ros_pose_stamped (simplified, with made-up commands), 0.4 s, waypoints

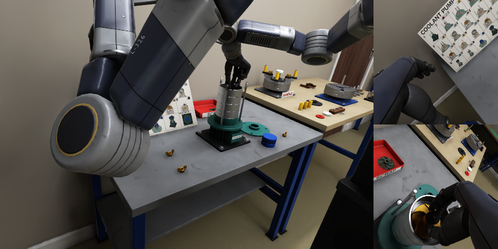R 523 -127 240, 0 0 -100, 39 -92 0, 22, tips 14 28 124, 24 66 125, 6 65 125, -10 43 56, -22 41 51. L 383 330 336, 0 0 -100, -100 0 0, 96, tips 15 12 123, 21 -106 124, 4 -106 125, -13 -107 122, -28 -104 102. Base. Camera -221 424 491, 81 -40 -43, -41 -91 8
right_pose: {position: {x: 0.5229, y: -0.1271, z: 0.2397}, orientation: {x: -0.980, y: -0.201, z: -0.002, w: 0.002}}
right_gripper: {position: 0.0225}
right_thumb: {thumb_x: 0.0143, thumb_y: 0.0279, thumb_z: 0.1238}
right_index: {index_x: 0.0237, index_y: 0.0658, index_z: 0.1250}
right_middle: {middle_x: 0.0059, middle_y: 0.0649, middle_z: 0.1251}
right_ring: {ring_x: -0.0099, ring_y: 0.0429, ring_z: 0.0558}
right_little: {little_x: -0.0217, little_y: 0.0410, little_z: 0.0510}
left_pose: {position: {x: 0.3827, y: 0.3295, z: 0.3361}, orientation: {x: -0.706, y: 0.708, z: -0.001, w: 0.000}}
left_gripper: {position: 0.0960}
left_thumb: {thumb_x: 0.0150, thumb_y: 0.0120, thumb_z: 0.1231}
left_index: {index_x: 0.0211, index_y: -0.1057, index_z: 0.1242}
left_middle: {middle_x: 0.0040, middle_y: -0.1062, middle_z: 0.1253}
left_ring: {ring_x: -0.0126, ring_y: -0.1069, ring_z: 0.1215}
left_little: {little_x: -0.0282, little_y: -0.1044, little_z: 0.1022}
base: {forward: 0.0000, left: 0.0000, turn_left: 0.000}

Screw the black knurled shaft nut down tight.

right_pose: {position: {x: 0.5225, y: -0.1265, z: 0.2394}, orientation: {x: -0.841, y: -0.542, z: -0.002, w: -0.003}}
right_gripper: {position: 0.0275}
right_thumb: {thumb_x: 0.0149, thumb_y: 0.0257, thumb_z: 0.1238}
right_index: {index_x: 0.0238, index_y: 0.0674, index_z: 0.1249}
right_middle: {middle_x: 0.0059, middle_y: 0.0671, middle_z: 0.1251}
right_ring: {ring_x: -0.0102, ring_y: 0.0423, ring_z: 0.0559}
right_little: {little_x: -0.0213, little_y: 0.0410, little_z: 0.0509}
left_pose: {position: {x: 0.3828, y: 0.3299, z: 0.3359}, orientation: {x: -0.706, y: 0.708, z: -0.002, w: 0.000}}
base: {forward: 0.0002, left: 0.0000, turn_left: 0.000}
